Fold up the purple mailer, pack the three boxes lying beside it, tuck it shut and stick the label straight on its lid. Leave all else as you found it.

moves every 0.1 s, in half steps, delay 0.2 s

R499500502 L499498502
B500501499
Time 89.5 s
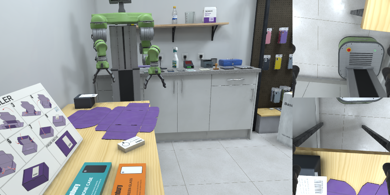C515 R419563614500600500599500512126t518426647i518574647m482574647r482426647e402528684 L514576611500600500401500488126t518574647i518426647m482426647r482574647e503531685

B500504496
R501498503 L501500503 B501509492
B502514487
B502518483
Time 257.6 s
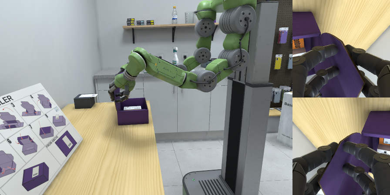C515 R456560557453571448588543479003t518491647i518510647m482509647r482490647e556544582 L461559480447572546415458469006t518510646i518488647m482490647r482509647e564541470

Rr500519490 Lt500485494i500521490m500520490r500481489
Rt500512494m500481490 Lt500488494
Li500519491r500483491
hold
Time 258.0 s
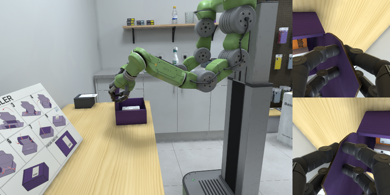C515 R456560557453571447588542479000t518493646i518508646m482507646r482492646e556544582 L461559480448572546415458469000t518505646i518490646m482491646r482506646e564541470

hold
R504498501500510500500 L506498499502492501500
R513498499500524500500 L511498502502476501500
R518498498500534500500 L517496504499466502500
R520496499499538502500 L520496506499462502500
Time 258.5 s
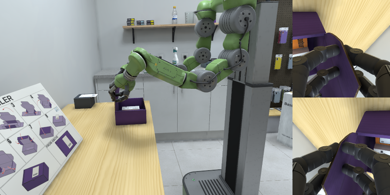C515 R456560557452571449588542477000t518493646i518508646m482507646r482492646e557544582 L461559480447572545416458467000t518506645i518490646m482491646r482506646e565541470

R518498498499538502500 L519498508502462501500
R516500494500538500500 L516500508502462501500
R513498494501538498500 L514500507500462500500
R513498494499536497500 L513498509501464498500
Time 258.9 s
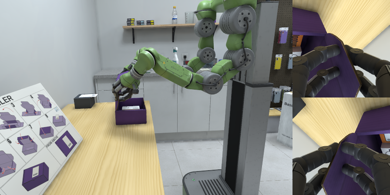C515 R459560557439571464577542452000t518492646i518508646m482507646r482492646e568548578 L465559481435571527429458443000t518506646i518491646m482491646r482506646e576546476

R514498493496534495500 L513498509503466495500
R514498493494530491500 L513498509506468492500
R513498492493528488500 L511498509508470491500
R511498491493528488500i500483491r500517491 L509498511509470489500
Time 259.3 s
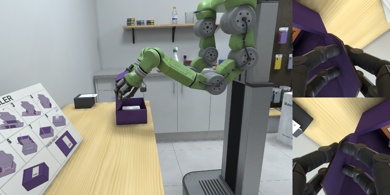C515 R462559555434572479563538433000t518492646i518507646m482507646r482492646e572549575 L467559483432573511446461426000t518506646i518491646m482491646r482506646e579546479

R511498491492528490500 L508498513511472491500t500487494r500484492
R509498489491528489500 L508498513510472492500
R511496488489528491500 L508496513512470493500
R511496488488528492500 L509496516513470494500
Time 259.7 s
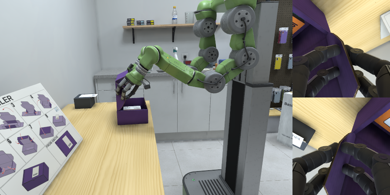C515 R464560554437577488551529419000t518492646i518507646m482507646r482493645e570547573 L469559485436577503461470413000t518506646i518491646m482491646r482506645e578544481

R511498488487528494500 L509498516514472497500
R512500486487528498500 L512500515514472500500
R514502486486526503500 L513504516514472504500
R518504488484526509500 L514504514513472509500
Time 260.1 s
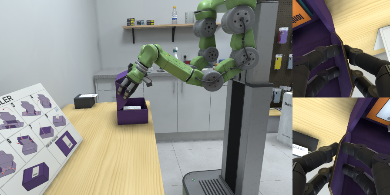C515 R466560551440579494534519408000t518493646i518507646m482507646r482493645e570546572 L470559487439579496480480404000t518505646i518491646m482492646r482506645e578543482

R518506488483526511500 L516506516516474513500
R518506488482526512500 L516506516516474516500r500486493
R516506487482526512500 L515508517516474516500
R514506486479524513500m500481490r500515493 L512508518516474516500
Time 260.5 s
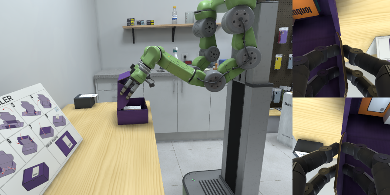C515 R469561549434575498514509401000t518493646i518507646m482507646r482493645e576548572 L473560490435576492501490400000t518505645i518491646m482492646r482506645e584545483

R514510490483518518500 L513512513513480521500
R519516496491510525500 L519518508506492528500
R524520499495502533500 L524522504499500533500
R528522502497500537500 L527524503498500535500
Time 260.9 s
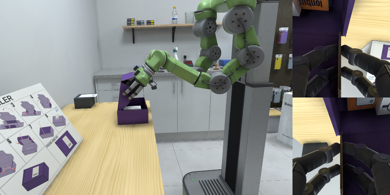C515 R471563547426567500498497400000t518494645i518507646m482507646r482493645e585552574 L475562493427567488518502402000t518504645i518491646m482492646r482505645e593549482

R525524502498500535500 L525526502497500537500
R521526502498500535500 L522528500496502535500
R516526501498500535500 L519530501496502535500
R516528501498500535500 L517532499496500535500t500489494i500519490r500487494
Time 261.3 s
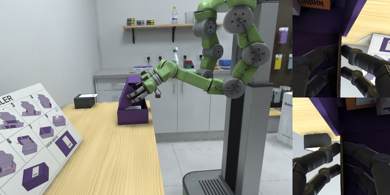C515 R475567547413550499498495400000t518494645i518507646m482507646r482493645e597555580 L479566493414549487518505402000t518504645i518491646m482492646r482505645e604552479

R514522500498498528500 L513526502497500527500
R508510498 L508514503498502513500
R501500498499500504500
hold
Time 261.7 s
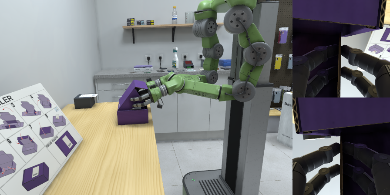C515 R478572547404527498500493400000t518494645i518507646m482507646r482493645e607557585 L482571494405527486516506401000t518504645i518491646m482492646r482505645e614556475

R501498498
hold
hold
Lt500494498i500510496m500509496r500493498
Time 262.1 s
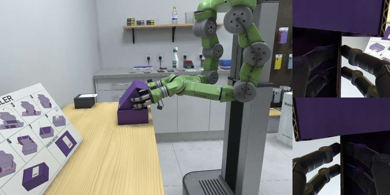C515 R478572547404526498500492400000t518494645i518507646m482506646r482493645e607557585 L482571494404526487516507401000t518505645i518491646m482492646r482506646e614556475

Lt500499500i500501500m500501500r500499500
Lt500501500i500499500m500499500r500501500
Lt500501499i500499499m500498499r500501499
Lt500502499i500498499m500498499r500502499
Lt500502500i500497500m500497500r500502500
Rt501510495i500482490m500481489 Lt500507501i500495501m500495501r500507501
Lt500508501r500508501
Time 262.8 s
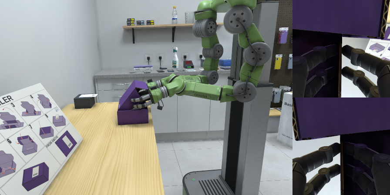C515 R478572547404526498500492400000t518494645i518507646m482507646r482493645e606557585 L482571494404526487515506401004t518508645i518488646m482489646r482509645e614556475

Lt500508501r500506501
Lt500505500m500498500
hold
Lt500499500m500499500
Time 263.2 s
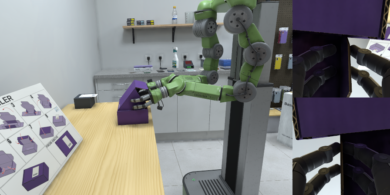C515 R478572547404526498500493400000t519494645i518507646m482507646r482493645e606557585 L482572494404526487515506401018t518518646i518485647m482485646r482516647e614556475

Lt500498500
Lt500497500
L516498501t500501500i500497500m500498500r500502500
L540496505t500501500
L560496507i500498500
L569494505
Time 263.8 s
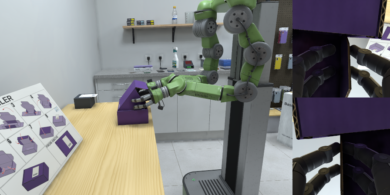C515 R478572547404527499500493400000t518494645i518507646m482507646r482493645e606557585 L486571494405526487516506401019t518518647i518483647m482483646r482517647e617555473

L570492496498502499500t500505500i500495500m500494500r500505500
L564486483494508494500r500505500
L561482473491512492500
L561480471490512493500m500498500
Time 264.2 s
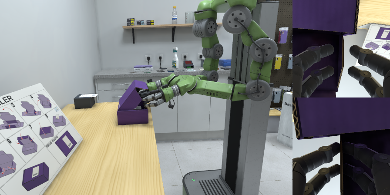C515 R478572547404527499500493400000t518494645i518507646m482507646r482493645e606557585 L501570493405529489513504401027t518522647i518479647m482479646r482521647e629551466

Rt500510496m500480489r500515494 L549474477489512491500t500505500i500495500m500495500r500505500
L526464486488514489500t500510500i500490500m500490500r500510500e537478513
L510456492488516489500r500510500e521492526
L505452496488516489500e510498531
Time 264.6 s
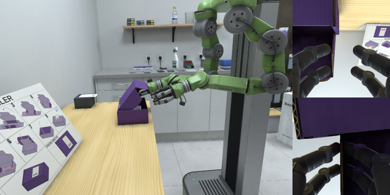C515 R479572547404526499500493400000t518493645i518507646m482507646r482493645e606557585 L511564488406535495503495400038t518528647i518474647m482473647r482526647e641543465

L503450499486516488500i500497500e497502527
L498452506487516487500e480510523
L494450513489516488500e465514520
L491448513489516488500e454512518
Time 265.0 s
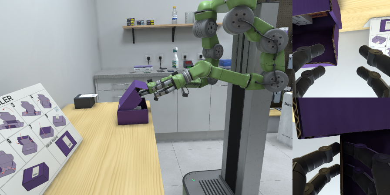C515 R479572547404526499500493400000t518493646i518507646m482507646r482493645e606558585 L511554489410543503491486401049t518533647i518467647m482467647r482533647e641544471

L489456517483516486500e442514514
Rm500479488e500500500 L483468522478516483500e428510507
L479478524475516481500
L479482524476516479500
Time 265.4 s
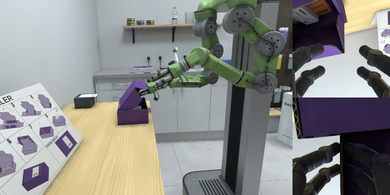C515 R479572547404526499499493400000t518493646i518507646m482507646r482493645e606557585 L509545493415552507477476406050t518533647i518467647m482467646r482533647e629547474

L479484527476516479500
L479484527476516479500
L479486524476518479500
L479488524476520479500
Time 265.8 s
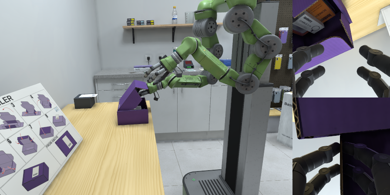C515 R479572547404527499499493400000t518493646i518507646m482507646r482493645e606557585 L504542498425566506462464415050t518533647i518467647m482467646r482533647e611546477

L479490524478520478500
L481492525480520479500
L481494525480522479500
L479496524480524479500
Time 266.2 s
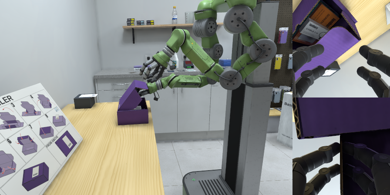C515 R478572547404527499499493400000t518493646i518507646m482507646r482493645e606557585 L500540504437577504444458429050t518533647i518467647m482467646r482533647e596540482

L479498524483524479500
L481500525483524479500
L481502525484524480500
L479504524484524480500
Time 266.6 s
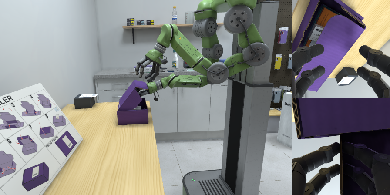C515 R478572547404527499499493400000t518493646i518507646m482507646r482493645e606557585 L496540508449586503428459444050t518533647i518467647m482467646r482533647e586535485

L479506524486526478500
L479506524487526479500
L479510524490526479500
L481512525490526479500
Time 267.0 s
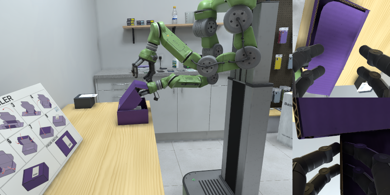C515 R478572547404527499499493400000t518493646i518507646m482507646r482493645e606557585 L491541514465594500411467467050t518533647i518467647m482467646r482533647e572525491

Ri501482491m501478487r501514493 L482514524490528479500
L482516524492528480500
L485512519496520485500
Re500502500 L493504510498510492500e487480506
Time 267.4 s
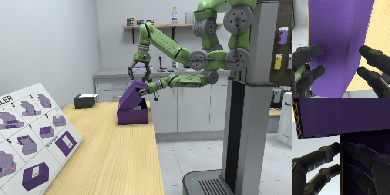C515 R478572547404527499499493400000t518493646i518507646m482507646r482493645e606557585 L487545520481598498402481488050t518533647i518467647m482467646r482533647e562518495

hold
hold
hold
hold
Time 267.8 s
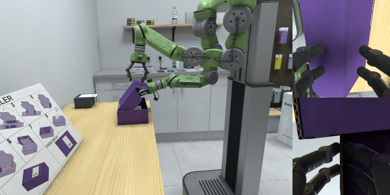C515 R478572547404527499500493400000t518493646i518507646m482507646r482493645e606557585 L486545521485599498401485493050t518533647i518467647m482467646r482533647e561515496

hold
L502500497
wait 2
L503498499
hold
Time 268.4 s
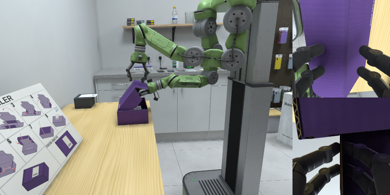C515 R478572547404527499500493400000t518493646i518507646m482507646r482493645e606557585 L486545521485599498401485492050t518533647i518467647m482467646r482533647e561516496

L503500499
L503508499
Rt500507497i501487493m501483490r501510495 L501516498t500502500i500498500m500498500r500502500
Rt500502499i500495498m500494497r500504499 L498518499501500488500
Rt500499500i500501500m500501500r500499500e500502500 L496514499503500478500e470460502
Rt500499500i500501500m500501500r500499500 L494512498503500473500
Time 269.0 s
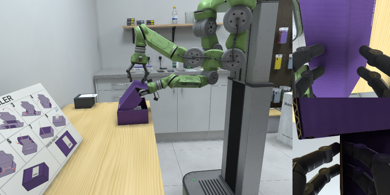C515 R478572547404527499500493400000t518493646i518507646m482507646r482493645e606557585 L486548521486599498401486493051t518534647i518467647m482466646r482534647e560516496

Rt500498500i500502500m500501500r500498500 L496512499502500472500
Rt500498500i500502500m500502500r500498500 L496512499502500472500
R506498499i500502500r500498500 L497510498502500475500
R527496499t500493500i500508500m500508500r500492500 L499506497503500485500
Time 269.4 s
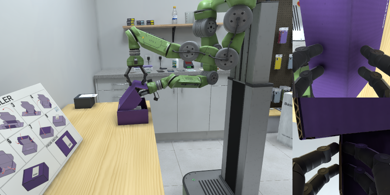C515 R478572547404527499499493400002t518491646i518509646m482509647r482491646e607558585 L485551521504600500400504493053t518535646i518466647m482465646r482535647e553508497

R553494500t500492500r500492501
R568494502t500492500m500506500r500494501
R568492514t500497500
R539490550t501500500i500502500
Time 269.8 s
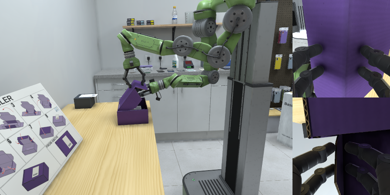C515 R485571547404527499499493400017t518482646i518516646m482516647r482484646e613556590 L485552521517599501402517493053t518535646i518465647m482465646r482535647e547503497

R503482582t500502500m500501500r500499500 L503502499499500502500t500498500i500501500m500501500r500498500
R471458579504498498500 L507506500499500512500t500494499i500508499m500508499r500492499
R451436563509494494500 L513512499499500523500t500494499i500510498m500509499r500490498
R439426548515490488500 L517516499498500528500t500494499i500510498m500509499r500490498
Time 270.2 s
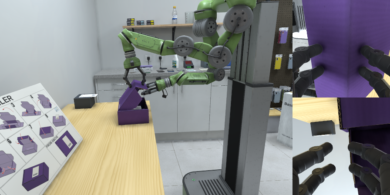C515 R491569560404527498500493400021t518481646i518518646m482519647r482483646e623552588 L485552521515599501401515493053t518534647i518465647m482466646r482535647e549505497

R434430538520486484500 L517514499497500527500t500494500i500508499m500507499r500491499
R436442524521482483500 L513508499499500516500t500495500m500506499r500492499
R441458513522480481500 Lt500495499
R447474500523478480500 Lt500498499i500501500m500501500r500496499
